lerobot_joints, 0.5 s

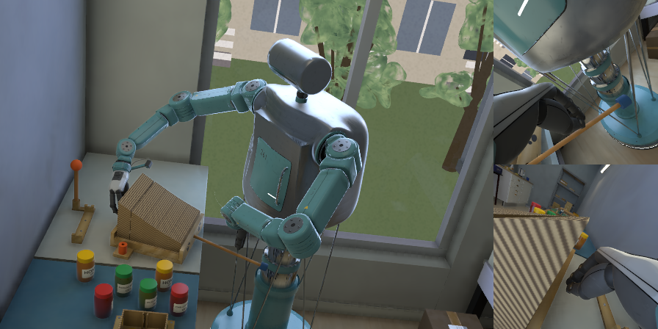R joints 61 51 -81 70 134 -34 -61, 541 -258 833, 0 33 -94, 72 66 23, 0, tips 15 41 124, 22 51 126, 4 50 125. L joints 69 33 -102 115 90 -54 -59, 243 53 829, -1 1 -100, 68 73 0, 0, tips 15 -42 124, 22 -52 126, 5 -51 125. Torso joints 331. Base. Camera 1153 1294 1941, -51 -72 -46, -85 51 14
{"right_j1.pos": 60.9, "right_j2.pos": 51.5, "right_j3.pos": -80.8, "right_j4.pos": 69.5, "right_j5.pos": 134.3, "right_j6.pos": -34.4, "right_j7.pos": -61.2, "right_grip.pos": 0, "right_thumb_x.pos": 14.8, "right_thumb_y.pos": 41.1, "right_thumb_z.pos": 124.5, "right_index_x.pos": 21.5, "right_index_y.pos": 51.0, "right_index_z.pos": 125.9, "right_middle_x.pos": 4.0, "right_middle_y.pos": 49.7, "right_middle_z.pos": 125.1, "left_j1.pos": 69.3, "left_j2.pos": 33.2, "left_j3.pos": -102.3, "left_j4.pos": 114.8, "left_j5.pos": 90.0, "left_j6.pos": -53.9, "left_j7.pos": -58.9, "left_grip.pos": 0, "left_thumb_x.pos": 15.0, "left_thumb_y.pos": -41.7, "left_thumb_z.pos": 124.4, "left_index_x.pos": 21.5, "left_index_y.pos": -51.7, "left_index_z.pos": 125.7, "left_middle_x.pos": 4.6, "left_middle_y.pos": -50.9, "left_middle_z.pos": 125.0, "t1.pos": 331.0, "forward.pos": 0.0, "left.pos": 0.0, "turn_left.pos": 0.0}

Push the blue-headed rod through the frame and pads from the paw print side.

{"right_j1.pos": 60.9, "right_j2.pos": 51.5, "right_j3.pos": -80.8, "right_j4.pos": 69.5, "right_j5.pos": 134.3, "right_j6.pos": -34.4, "right_j7.pos": -61.2, "right_grip.pos": 0, "right_thumb_x.pos": 14.8, "right_thumb_y.pos": 43.7, "right_thumb_z.pos": 123.3, "right_index_x.pos": 21.2, "right_index_y.pos": 48.0, "right_index_z.pos": 124.6, "right_middle_x.pos": 4.0, "right_middle_y.pos": 49.3, "right_middle_z.pos": 124.9, "left_j1.pos": 69.3, "left_j2.pos": 33.2, "left_j3.pos": -102.3, "left_j4.pos": 114.8, "left_j5.pos": 90.0, "left_j6.pos": -53.9, "left_j7.pos": -58.9, "left_grip.pos": 29, "left_thumb_x.pos": 15.0, "left_thumb_y.pos": -25.9, "left_thumb_z.pos": 124.2, "left_index_x.pos": 21.6, "left_index_y.pos": -68.7, "left_index_z.pos": 125.3, "left_middle_x.pos": 4.5, "left_middle_y.pos": -67.2, "left_middle_z.pos": 125.0, "t1.pos": 331.0, "forward.pos": 0.1, "left.pos": 0.0, "turn_left.pos": 0.0}
